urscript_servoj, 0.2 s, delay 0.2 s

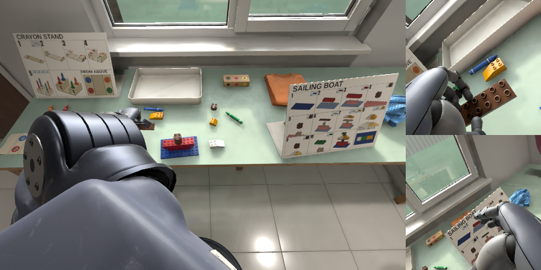R joints 47 26 -18 126 -124 83 -102, 500 -46 1236, 4 85 -53, 100 -2 3, 96, tips 15 -12 123, 21 106 124, 4 106 125, -13 107 122, -28 104 102. L joints -41 15 49 116 24 -51 20, 221 595 831, 8 11 -99, -65 -75 -13, 16, tips 17 -25 107, 18 -67 108, 6 -45 62, -10 -43 56, -22 -42 51. Torso joints 754. Base. Head 49 54. Camera 98 55 1455, 38 44 -81, 75 -66 0
servoj([0.8164, 0.4486, -0.3172, 2.2014, -2.1582, 1.4523, -1.7790]) # right
rq_move(0) # right
set_thumb([0.015, -0.012, 0.123]) # right
set_index([0.021, 0.106, 0.124]) # right
set_middle([0.004, 0.106, 0.125]) # right
set_ring([-0.013, 0.107, 0.122]) # right
set_little([-0.028, 0.104, 0.102]) # right
servoj([-0.7135, 0.2614, 0.8580, 2.0160, 0.4162, -0.8924, 0.3556]) # left
rq_move(212) # left
set_thumb([0.017, -0.025, 0.107]) # left
set_index([0.018, -0.067, 0.108]) # left
set_middle([0.006, -0.045, 0.062]) # left
set_ring([-0.010, -0.043, 0.056]) # left
set_little([-0.022, -0.042, 0.051]) # left
set_torso([0.754])
set_base([0.000, 0.000, 0.0000])
set_head([0.8493, 0.9506])

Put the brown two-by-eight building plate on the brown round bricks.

servoj([0.8168, 0.4486, -0.3168, 2.2003, -2.1575, 1.4519, -1.7796]) # right
servoj([-0.6090, 0.2133, 0.7093, 2.2394, 0.2091, -1.1610, 0.5828]) # left
rq_move(252) # left
set_thumb([0.017, -0.031, 0.104]) # left
set_index([0.019, -0.057, 0.104]) # left
set_little([-0.021, -0.041, 0.051]) # left
set_base([0.000, 0.000, 0.0002])
